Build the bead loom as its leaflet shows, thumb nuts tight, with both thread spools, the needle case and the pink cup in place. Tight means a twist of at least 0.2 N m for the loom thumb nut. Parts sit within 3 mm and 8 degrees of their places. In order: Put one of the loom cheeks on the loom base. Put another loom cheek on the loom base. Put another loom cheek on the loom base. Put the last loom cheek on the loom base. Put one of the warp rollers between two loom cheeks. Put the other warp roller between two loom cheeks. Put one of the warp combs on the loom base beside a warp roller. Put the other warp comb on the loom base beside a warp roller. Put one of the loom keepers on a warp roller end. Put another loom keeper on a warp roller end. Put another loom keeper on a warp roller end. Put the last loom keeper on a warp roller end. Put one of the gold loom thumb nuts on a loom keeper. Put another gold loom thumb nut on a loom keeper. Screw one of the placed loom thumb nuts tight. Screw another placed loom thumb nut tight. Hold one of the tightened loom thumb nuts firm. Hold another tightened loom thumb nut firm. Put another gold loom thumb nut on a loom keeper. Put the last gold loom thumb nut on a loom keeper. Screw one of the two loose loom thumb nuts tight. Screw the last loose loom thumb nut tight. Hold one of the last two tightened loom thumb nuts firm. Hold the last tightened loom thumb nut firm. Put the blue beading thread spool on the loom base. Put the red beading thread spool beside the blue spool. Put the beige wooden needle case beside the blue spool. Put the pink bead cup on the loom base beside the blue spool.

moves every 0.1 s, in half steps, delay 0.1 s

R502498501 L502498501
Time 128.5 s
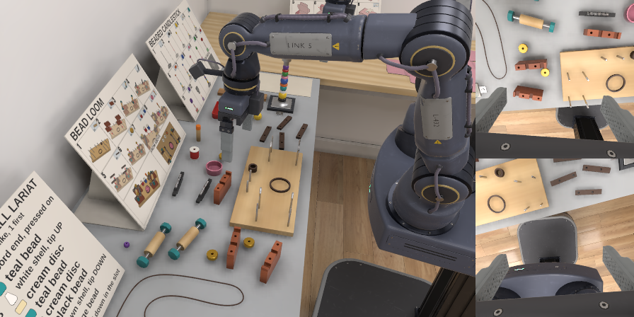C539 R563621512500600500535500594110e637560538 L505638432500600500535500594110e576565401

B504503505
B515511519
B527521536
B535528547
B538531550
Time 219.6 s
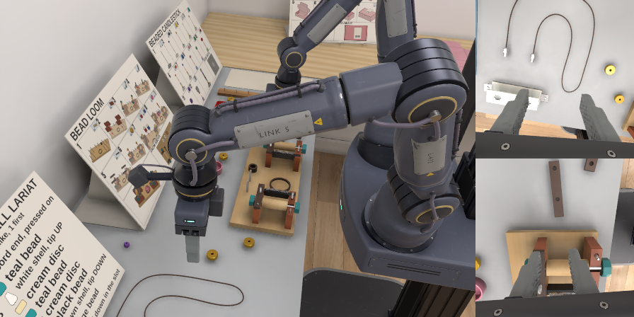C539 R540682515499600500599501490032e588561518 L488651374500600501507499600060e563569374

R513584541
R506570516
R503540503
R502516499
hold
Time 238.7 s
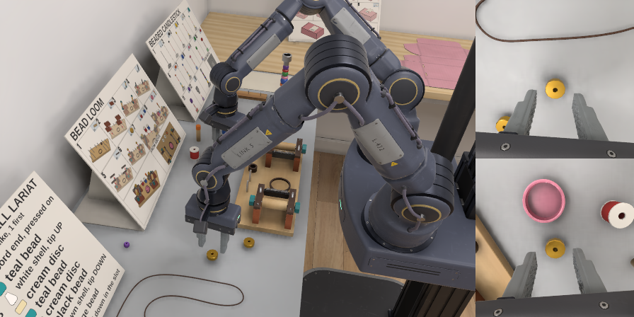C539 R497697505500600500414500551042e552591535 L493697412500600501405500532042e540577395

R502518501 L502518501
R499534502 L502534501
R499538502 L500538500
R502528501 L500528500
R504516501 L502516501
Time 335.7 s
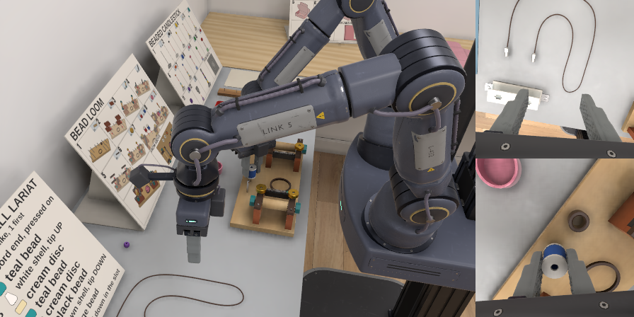C539 R516694475500600500585500552027e563575487 L488651374500600500506500600060e563568378

R502512501
hold
hold
hold
hold
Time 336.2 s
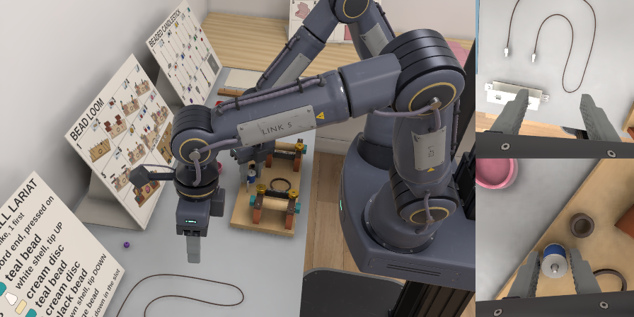C539 R516699475500600500585500552035e561577486 L488651374500600500506500600060e563568378

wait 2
R502474501
R498450506
R478436521
R452442538500502500506
R427472559
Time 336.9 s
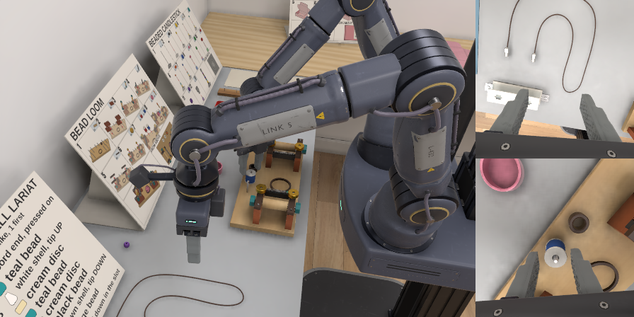C539 R514691477500600500585500552037e565573489 L488651374500600500506500600060e563568378

R412502571500502500500
R403518579500502500500
R404520577500504500500
R409518574
R414516569499502502500
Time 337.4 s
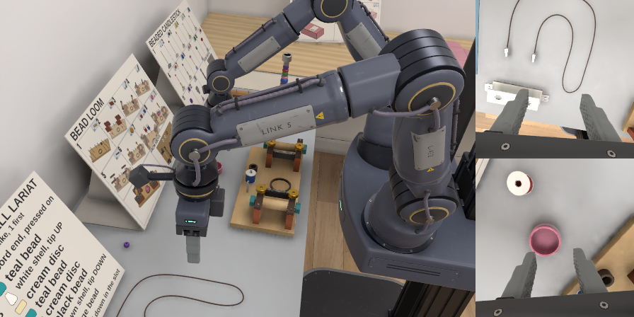C539 R494689492500600500586500551043e553582497 L488651374500600500506500600060e563568378

R433512554
R454510537499502502500
R476504520
hold
hold
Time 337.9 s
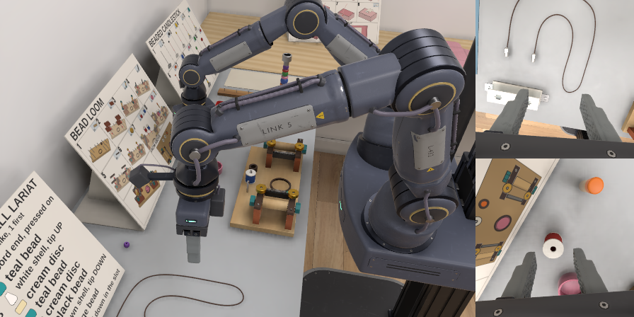C539 R476693506500600500587500549043e543594503 L488651374500600500506500600060e563568378

hold
R502522499
R502546499
R502552499
R502540501
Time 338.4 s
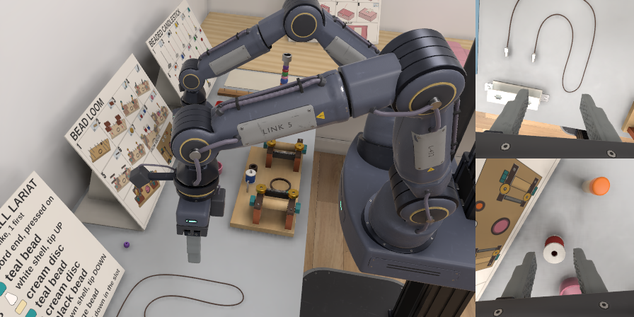C539 R476696505500600500587500549043e541596503 L488651374500600500506500600060e563568378

R502524501
hold
hold
R502498501500500500460
R502498501500500500460
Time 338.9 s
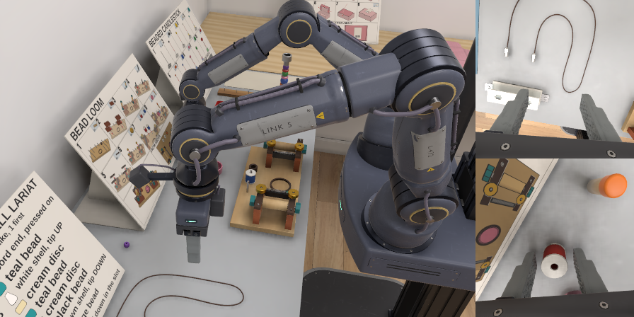C539 R476704505500600500587500549043e540599503 L488651374500600500506500600060e563568378

R502500501500500500460
R502498501500500500462
hold
hold
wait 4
R507476496
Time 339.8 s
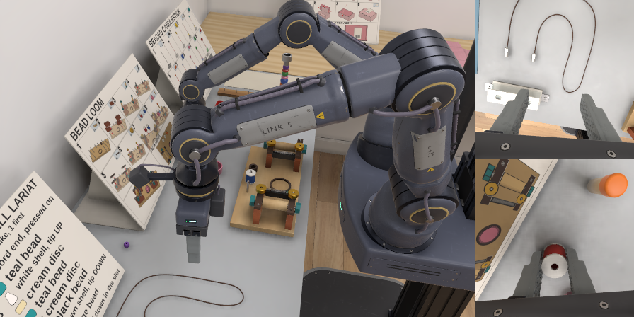C539 R475704505500600500587500549027e540599503 L488651374500600500506500600060e563568378

R517456484
R542450456500504500500
R568460430500506500500
R582466415500508500500
R588470410500508500500
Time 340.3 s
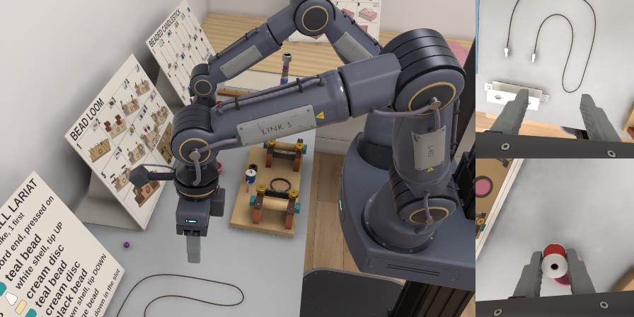C539 R483695497500600500588500547027e546589498 L488651374500600500506500600060e563568378

R586472410500508500500
R585472412500508500500
R585472412499508498500
R579476420499508498500
R562488436
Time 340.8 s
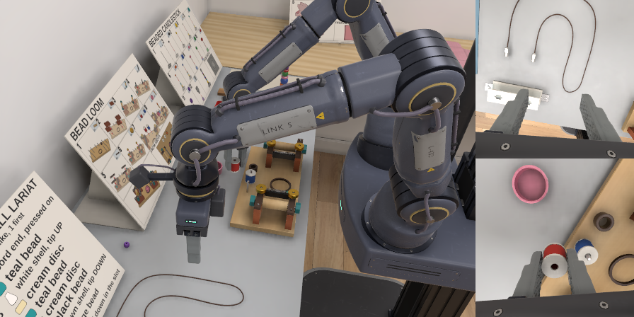C539 R505688474499600500592501540027e562576486 L488651374500600500506500600060e563568378

R540500459500504500500
R520504481
hold
hold
hold
R502502501
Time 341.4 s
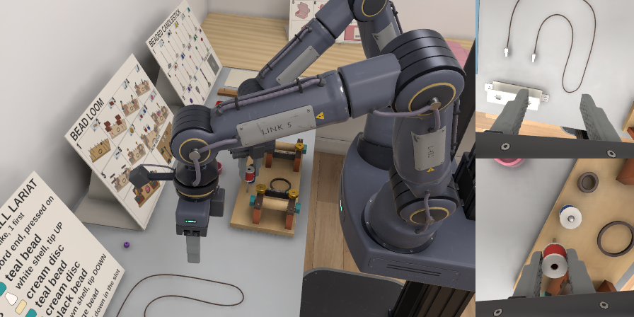C539 R514687464500600500593500537027e568573481 L488651374500600500506500600060e563568379

R502504501
R502508501
R501508502
R503508503
R504506501
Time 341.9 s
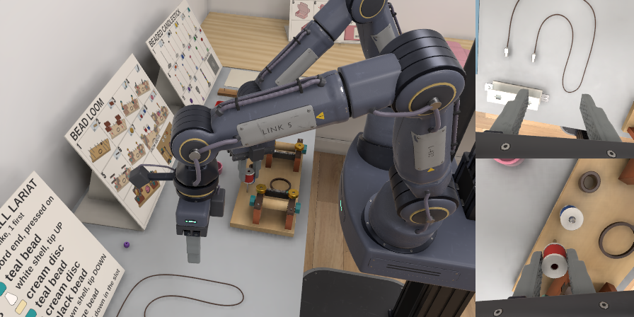C539 R514689464500600500593500537027e567574480 L488651374500600500506500600060e563568378

R502508501
R502508501
R501508502
R501508502
R502506501
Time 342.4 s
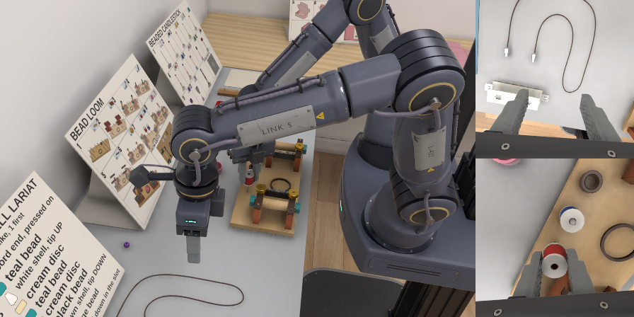C539 R514691464500600500593500537027e566575480 L488651374500600500506500600060e563568378

R502502501
hold
hold
R501518502
R502534501
R502536501
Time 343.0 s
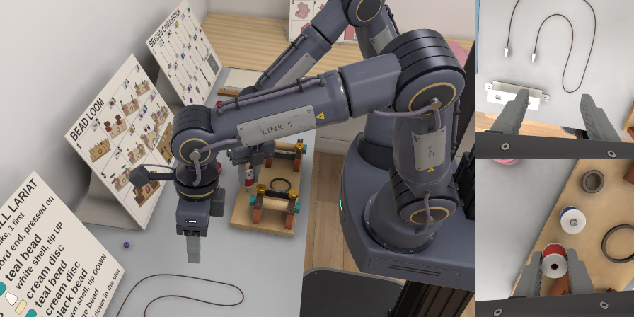C539 R514693464500600500593500537027e565576479 L488651374500600500506500600060e563568378

R502524501500500500510
R503512503
hold
hold
R502498501
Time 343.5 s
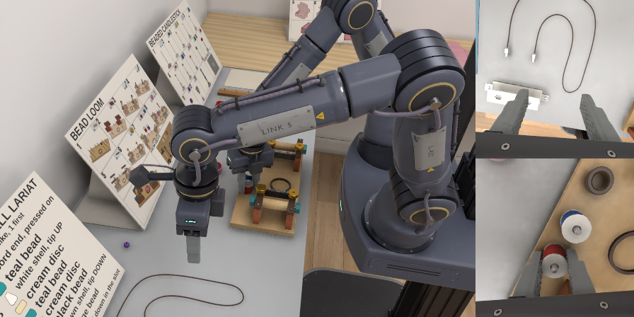C539 R514699464500600500593500537027e562579478 L488651374500600500506500600060e563568378

hold
hold
hold
R501470502
R498442508499500502493
R481434538499496502500
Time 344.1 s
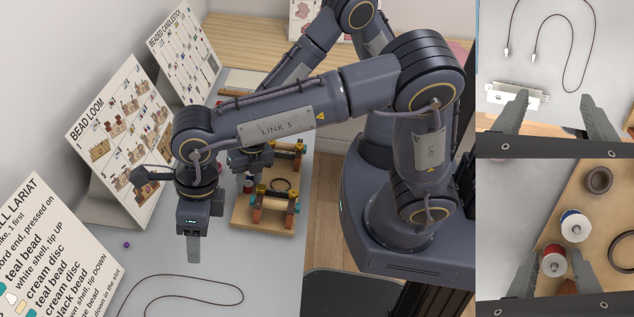C539 R514699464500600500593500537037e563578478 L488651374500600500506500600060e563568378

R460450574500492500500
R442472604501490498500
R436490617501488498500
R435498621500488500500
R435498619499488502500
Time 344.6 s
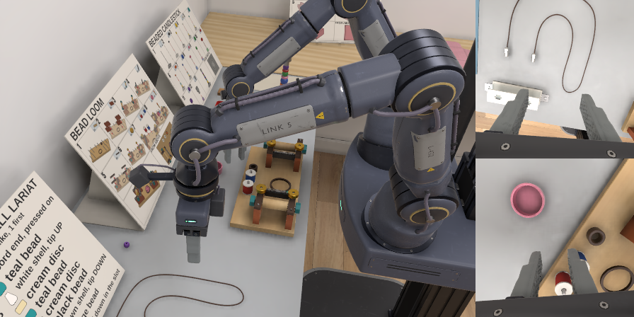C539 R503687483500600500590500544030e561576492 L488651374500600500506500600060e563568378

R435498621499488502500
R435500621500488500500
R436500617502488501500
R438500611502488501500
R450498590500490500500
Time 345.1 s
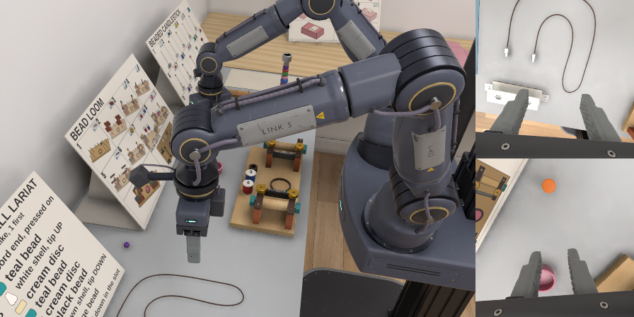C539 R487687510500600499585500552030e550584508 L488651374499600500506500600060e563568378

R466498563499494502500
R484498533499496502500
hold
hold
hold
